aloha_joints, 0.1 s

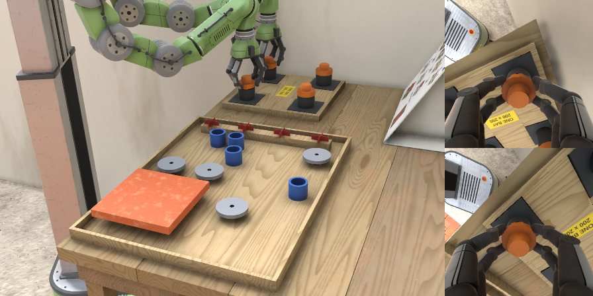R joints -30 17 31 69 108 161 114, 505 46 879, 0 0 -100, 91 41 0, 40, tips 19 -28 146, 18 28 146, -18 30 146, -18 -29 146. L joints 3 16 51 41 127 138 -18, 597 231 880, 0 0 -100, 79 62 0, 41, tips 19 29 146, 18 -29 146, -18 -29 146, -18 29 146. Torso joints 680. Base. Camera 425 -1656 1515, -1 89 -46, 100 -2 -5
[0.060, 0.282, 0.883, 0.723, 2.223, 2.412, -0.312, 0.33, 0.019, 0.029, 0.146, 0.018, -0.029, 0.146, -0.018, -0.029, 0.146, -0.018, 0.029, 0.146, -0.518, 0.305, 0.545, 1.199, 1.888, 2.812, 1.983, 0.32, 0.019, -0.028, 0.146, 0.018, 0.028, 0.146, -0.018, 0.030, 0.146, -0.018, -0.029, 0.146, 0.680, 0.000, 0.000, 0.000]

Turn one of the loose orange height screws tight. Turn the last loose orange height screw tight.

[0.058, 0.264, 0.937, 0.658, 2.257, 2.358, -0.369, 0.21, 0.019, 0.022, 0.145, 0.018, -0.019, 0.144, -0.018, -0.019, 0.144, -0.018, 0.019, 0.144, -0.515, 0.329, 0.487, 1.237, 1.867, 2.838, 2.043, 0.20, 0.019, -0.021, 0.145, 0.018, 0.018, 0.144, -0.018, 0.018, 0.144, -0.018, -0.019, 0.144, 0.682, 0.000, 0.000, 0.000]
